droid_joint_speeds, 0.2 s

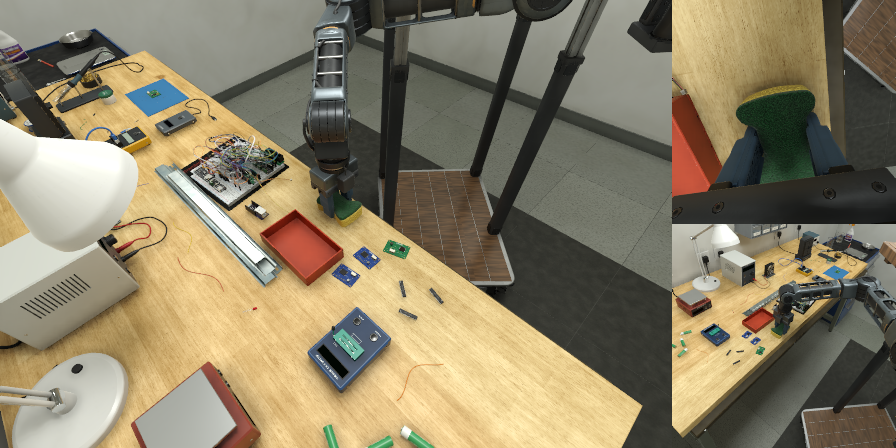R joints 102 85 -101 102 83 -81 -44, 612 -433 17, 0 1 -100, -71 71 1, 45. Torso joints 371. Camera 1158 -374 603, -64 -8 -77, -4 100 -7

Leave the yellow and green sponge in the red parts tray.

[-0.04, -0.02, 0.00, 0.14, -0.04, -0.02, 0.18, 0.54, 0.000]
